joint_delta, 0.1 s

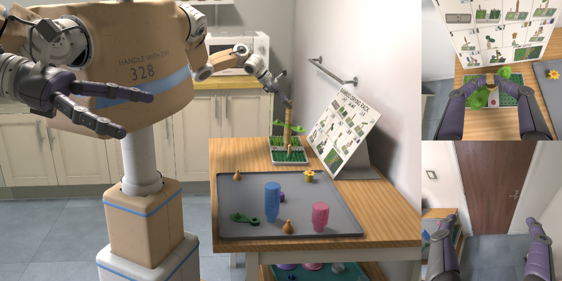R joints 34 133 -63 134 23 14 -172, 366 -418 558, 87 40 -29, 42 -91 1, 126, tips 0 -74 146, 0 74 147. L joints -29 40 69 80 -65 -24 134, 223 738 228, 60 29 -74, 42 -91 -2, 7, tips 0 10 145, 0 -14 146. Torso joints 689. Base. Camera 697 -784 713, -46 80 -38, 87 49 -2

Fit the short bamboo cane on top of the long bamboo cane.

R500500502501499499501500 L506492486481521505475493t500479488i500532482
